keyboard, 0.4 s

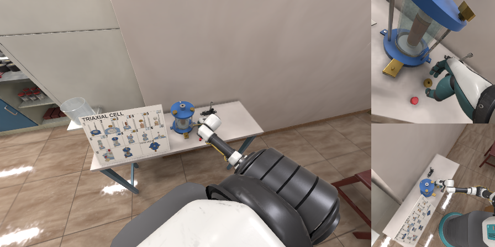R 108 679 509, 0 100 0, -16 0 99, 40, tips 15 19 124, 24 75 125, 6 74 126, -10 40 66, -21 39 59. Base. Head -35 50. Camera 714, 0 77 64, 100 0 0

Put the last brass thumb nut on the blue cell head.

> f14 s1
